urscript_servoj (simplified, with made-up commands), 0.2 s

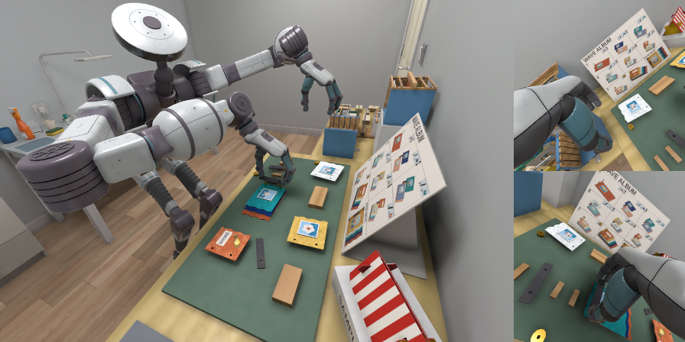R joints 126 37 -88 124 55 -85 78, 673 1 71, -1 -3 -100, 99 17 -1, 69, tips 21 13 153, 30 100 154, 6 104 154. L joints 150 66 -95 121 75 -79 59, 700 277 230, 1 1 -100, -100 -4 -1, 77, tips 21 -9 153, 30 -106 154, 6 -106 155. Torso joints 275. Camera 1048 -542 506, -54 65 -53, 80 60 -7
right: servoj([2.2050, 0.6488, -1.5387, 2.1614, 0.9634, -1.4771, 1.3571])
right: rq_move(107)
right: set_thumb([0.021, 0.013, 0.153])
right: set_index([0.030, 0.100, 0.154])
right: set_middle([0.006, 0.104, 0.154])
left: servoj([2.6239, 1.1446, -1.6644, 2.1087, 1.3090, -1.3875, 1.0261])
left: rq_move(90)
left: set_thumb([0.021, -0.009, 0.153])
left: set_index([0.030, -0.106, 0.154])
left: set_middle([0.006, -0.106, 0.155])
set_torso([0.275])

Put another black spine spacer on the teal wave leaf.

right: servoj([2.2004, 0.6509, -1.5407, 2.1576, 0.9586, -1.4669, 1.3462])
right: rq_move(140)
right: set_thumb([0.022, 0.025, 0.153])
right: set_index([0.030, 0.093, 0.154])
right: set_middle([0.006, 0.100, 0.153])
left: set_middle([0.006, -0.107, 0.155])
